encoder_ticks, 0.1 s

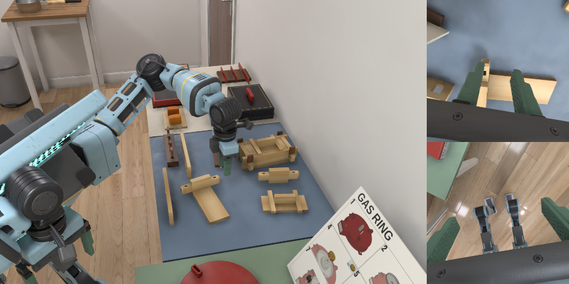R joints 160 23 -80 97 -57 106 -98, 427 -67 230, 0 0 -100, 0 -100 0, 110. L joints 41 117 -2 106 116 -84 66, 422 507 90, 0 0 -100, 80 -60 0, 36. Torso joints 227. Base. Camera 930 -270 878, -46 65 -60, 82 58 0
3866,2305,1135,3156,1405,3256,937,110,2514,3380,2024,3250,3373,1088,2799,36,227,0,0,2048

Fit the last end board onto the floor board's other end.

3866,2304,1135,3155,1405,3256,937,110,2369,3394,2105,3108,3383,1103,2660,36,227,0,0,2048
